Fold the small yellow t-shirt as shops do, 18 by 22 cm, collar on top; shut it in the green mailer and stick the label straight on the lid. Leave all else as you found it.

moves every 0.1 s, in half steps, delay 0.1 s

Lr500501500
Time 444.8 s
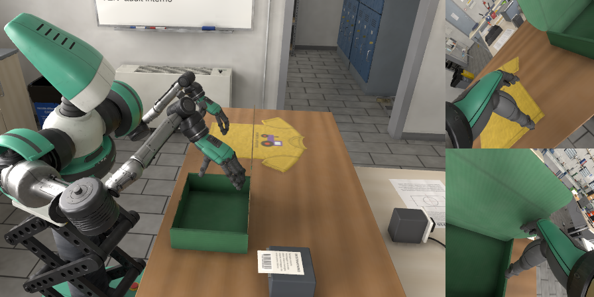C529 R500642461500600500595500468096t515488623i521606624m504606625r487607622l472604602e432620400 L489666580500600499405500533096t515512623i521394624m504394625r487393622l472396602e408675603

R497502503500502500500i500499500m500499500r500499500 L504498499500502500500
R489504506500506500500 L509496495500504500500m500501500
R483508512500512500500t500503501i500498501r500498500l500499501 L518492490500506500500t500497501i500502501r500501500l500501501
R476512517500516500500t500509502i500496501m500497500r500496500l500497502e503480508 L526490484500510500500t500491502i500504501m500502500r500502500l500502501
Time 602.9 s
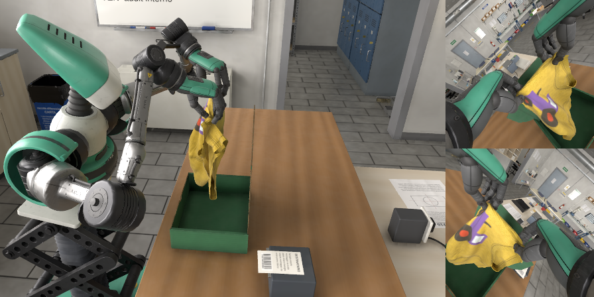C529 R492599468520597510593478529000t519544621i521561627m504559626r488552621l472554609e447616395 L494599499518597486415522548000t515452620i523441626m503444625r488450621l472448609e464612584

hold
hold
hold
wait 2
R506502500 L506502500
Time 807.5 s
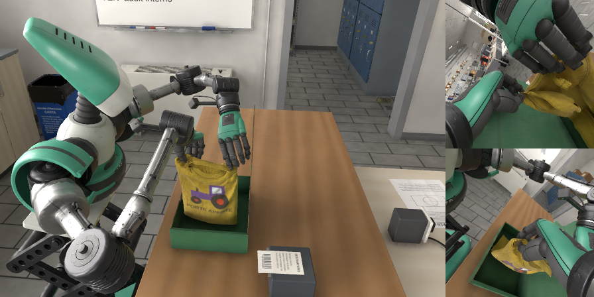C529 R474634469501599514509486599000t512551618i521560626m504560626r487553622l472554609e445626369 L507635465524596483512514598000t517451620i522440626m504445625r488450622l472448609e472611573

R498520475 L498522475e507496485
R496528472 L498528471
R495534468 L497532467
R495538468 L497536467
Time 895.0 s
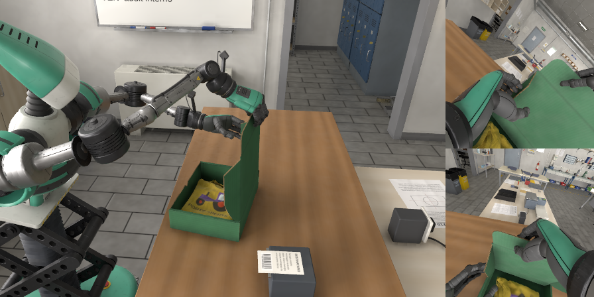C529 R526616508523589538594489469000t515541623i521554625m504555624r487555622l473556609e430603443 L513642523556517419418500443047t515484625i521421626m504423625r487422621l472420609e409640611

L499500479500492500500i500503500e516520484
L500500481500494500500e514522485
L499500485500496500500i500504499
L500500487500496500500
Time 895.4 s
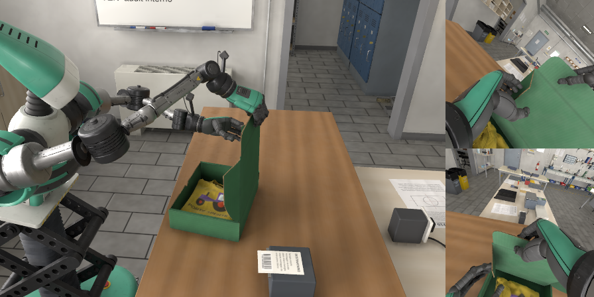C529 R526616508523589538594489469000t515541623i521554625m504555624r487555622l473556610e430603443 L513642520561517422421500438047t515484625i521421626m504423625r487422621l472420609e412643608

Li500505499
hold
hold
L499500503500502500500i500505500
L500500506500504500500
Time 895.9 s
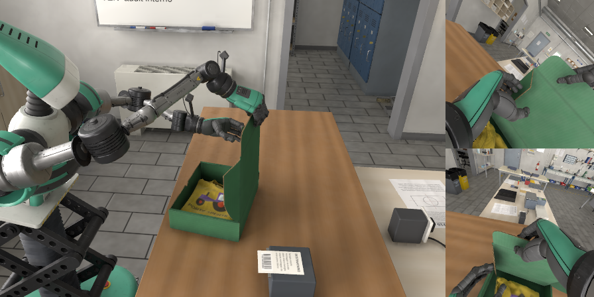C529 R526616508523589538594489469000t515541623i521554625m504555624r487555622l473556610e430603443 L513642519562517424422500437047t515484625i521422625m504423625r487422621l472420609e414644606

L500498511500506500500
L499498515500506500500
L500500519500508500500
L502500523500508500500
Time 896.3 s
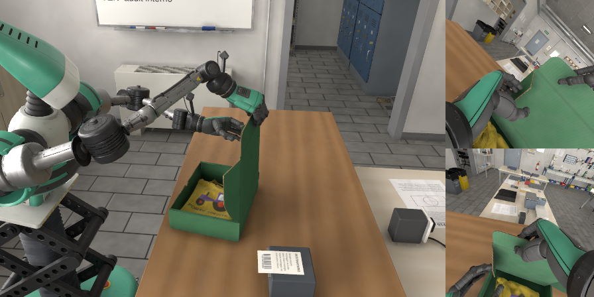C529 R526616508523589538594489469000t515541623i521554625m504555624r487555622l473556610e430603443 L513642521560517422421500439045t515484625i521424625m504423625r487422621l472420609e412643608

L502500525500508500500i501501500
L504500524500508500500
L509500525500508500500i501500500
L510498522500508500500i500499500
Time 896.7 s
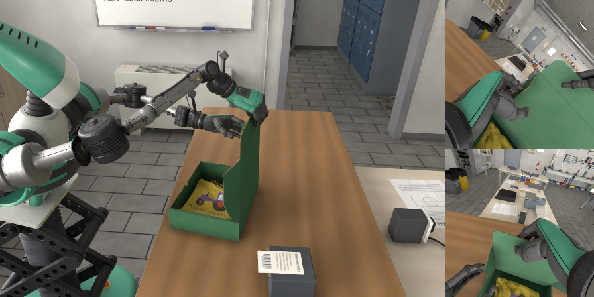C529 R526616508523589538594489469000t515541623i521554625m504555624r487555622l473556610e430603443 L513642525555517418417500444045t515484625i521425625m504423625r487422621l472420609e408641611

L511498519500506500500
L510498518500504500500i500498500
L508500512500504500500
L505500509i500499500
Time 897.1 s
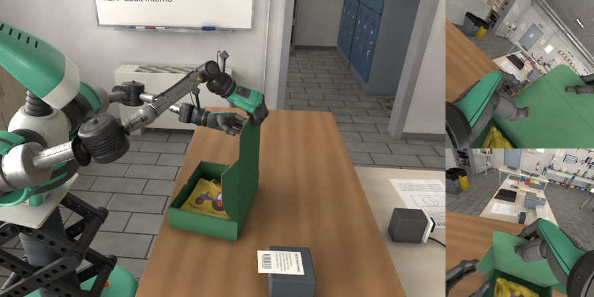C529 R526616508523589538594489469000t515541623i521554625m504555624r487554622l473555610e430603443 L515642529551517416415500448046t515484625i521424625m504423625r487422621l472420609e406640612

L504500505
Rt502513495i499493497m500499500l500498499
hold
hold
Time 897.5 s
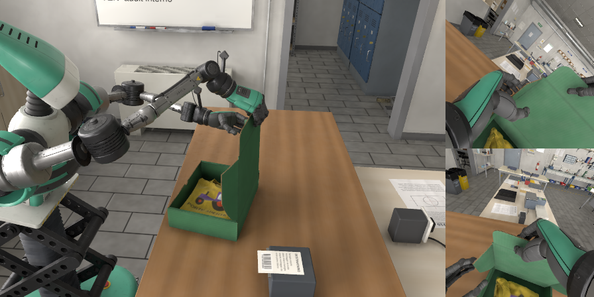C529 R526616508523589538594489469000t515541623i521554625m504555624r487554622l473555609e430603443 L516642530550517415414500449046t515484625i521423625m504423625r487422621l472420609e406639612

hold
L497500497
L495500493
L494500487500498500500
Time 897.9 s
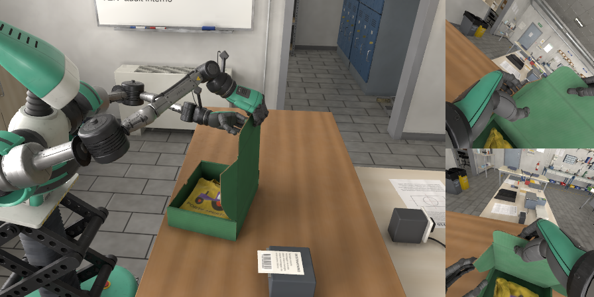C529 R526616508523589538594489469000t515541623i521554625m504555624r487554622l472554609e430603443 L516642530551517415414500449046t515484625i522423625m504423625r487422621l472420609e406639612

L492498484i499500500
L491498480500498500500
L493498479500496500500
L494500477500494500500
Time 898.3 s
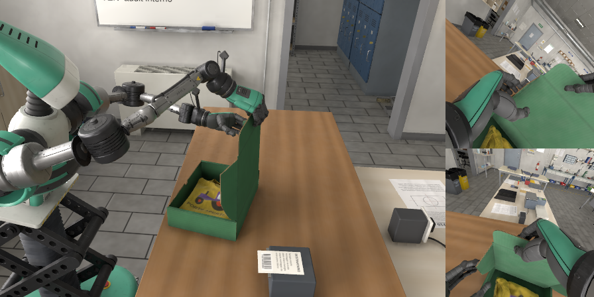C529 R526616508523589538594489469000t515541623i521554625m504555624r487554622l472554609e430603443 L515642528552517416415500447046t515484625i521422625m504423625r487422621l472420609e407640612

L495500474500494500500
L496500472500494500500e519506487
L497500473500492500500i500501501
L497500473500492500500
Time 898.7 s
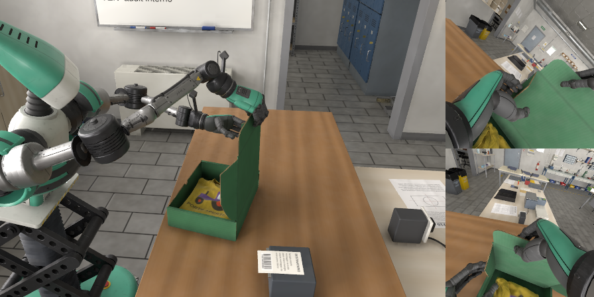C529 R526616508523589538594489469000t515541623i521554625m504555624r487554622l472554609e430603443 L514642523556517419417500444046t515484625i521422625m504423625r487422621l472420609e410642610

L497500473500492500500i501502500
L502500474500492500500
L505500473500492500500
L507498472500494500500i500504500
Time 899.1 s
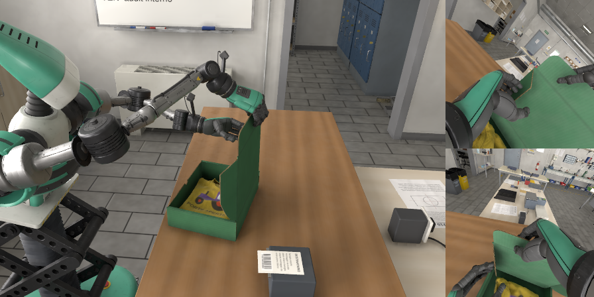C529 R526616508523589538594489469000t515541623i521554625m504555624r487554622l472554609e430603443 L514642518561517422421500438047t515484625i521420626m504423625r487422621l472420609e414644606

L508498474500494500500i500505500
L510498475500492500500
Ri499491497m500498500r501496499 L513500476500492500500i500506499
L512500479500494500500e520520472
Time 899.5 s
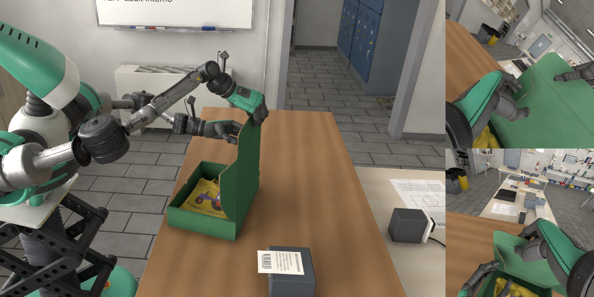C529 R526616508523589538594489469000t515541623i521555625m504555624r487554622l472554609e430603443 L516642514565517426425500434047t515484625i521422626m504423625r487422621l472420609e419647601

L511500483500494500500e514522474
L511500488500496500500
L507500491i501500500
L505502496500498500500
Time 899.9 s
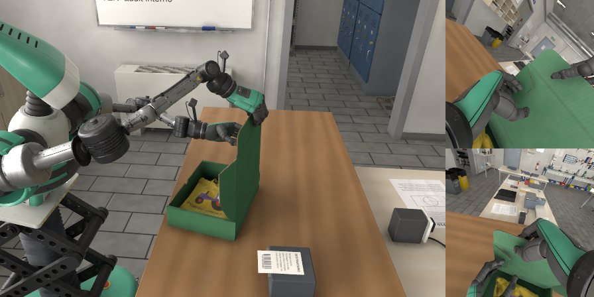C529 R526616508523589538594489469000t515541623i520555625m504555625r487554622l472554609e430603443 L518642511569517429428499430045t515484625i521426625m504423625r487422621l472420609e422651596

Li501499501
Li500498501
hold
Li500497500
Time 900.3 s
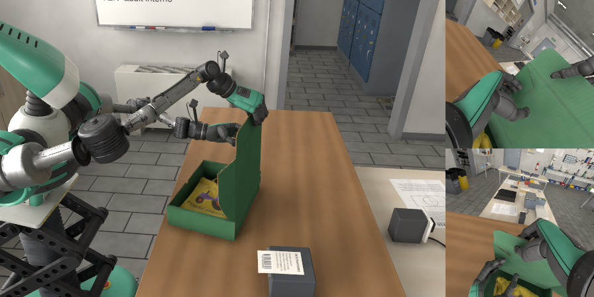C529 R526616508523589538594489469000t515541623i520555625m504555625r487553622l473554609e430603443 L519642510569517430429499430045t515484625i522426625m504423625r487422621l472420609e422651595

hold
Li500496500
L499500503502504499500i499496500
L496498508502508499500
L495500515500510500500
